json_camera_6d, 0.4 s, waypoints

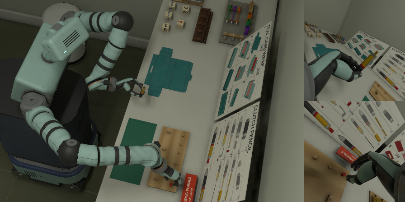R 78 320 1830, -3 54 84, 91 36 -20, 24, tips 13 21 105, 18 57 105, 4 57 105. L -49 -34 1982, 74 66 -9, -63 65 -42, 10, tips 13 -28 104, 19 -50 105, 4 -51 105. Base. Camera 1777, 2 -53 -84
{"right": {"position": [0.078, 0.320, 1.830], "rotation": [0.411, -0.764, 0.498, 0.911, 0.361, -0.198], "gripper": 0.024, "thumb": [0.013, 0.021, 0.105], "index": [0.018, 0.057, 0.105], "middle": [0.004, 0.057, 0.105]}, "left": {"position": [-0.049, -0.034, 1.982], "rotation": [0.219, -0.372, -0.902, -0.633, 0.649, -0.422], "gripper": 0.010, "thumb": [0.013, -0.028, 0.104], "index": [0.019, -0.050, 0.105], "middle": [0.004, -0.051, 0.105]}, "base": [0.000, 0.000, 0.000]}

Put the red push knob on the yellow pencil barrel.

{"right": {"position": [0.080, 0.341, 1.865], "rotation": [0.413, -0.766, 0.493, 0.911, 0.360, -0.203], "gripper": 0.024, "thumb": [0.013, 0.021, 0.104], "index": [0.018, 0.058, 0.105], "middle": [0.004, 0.058, 0.106]}, "left": {"position": [-0.049, -0.034, 1.982], "rotation": [0.219, -0.372, -0.902, -0.633, 0.649, -0.422], "gripper": 0.000, "thumb": [0.017, -0.051, 0.095], "index": [0.016, -0.035, 0.099], "middle": [0.004, -0.044, 0.102]}, "base": [0.000, 0.000, 0.000]}
